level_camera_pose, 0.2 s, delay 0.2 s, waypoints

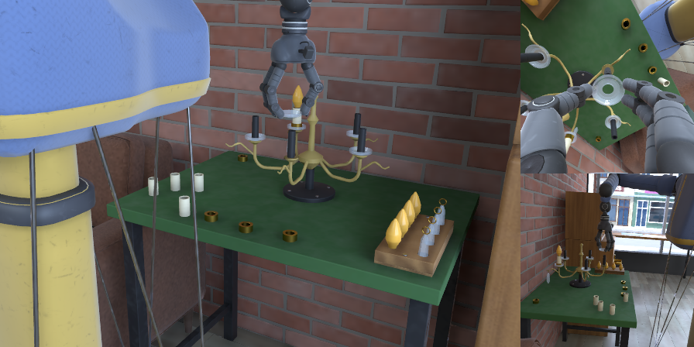R 82 249 1263, 0 100 -1, -94 -1 -34, 49, tips 0 -36 177, 15 35 178, -15 36 178. Base. Camera 520, 1 32 95, 100 -2 0
R520562566500600499406499466049t500500500i500500500m500500500 B500500500

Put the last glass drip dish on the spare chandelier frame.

R520564566500600500406500467035t500508498i500495499m500493499
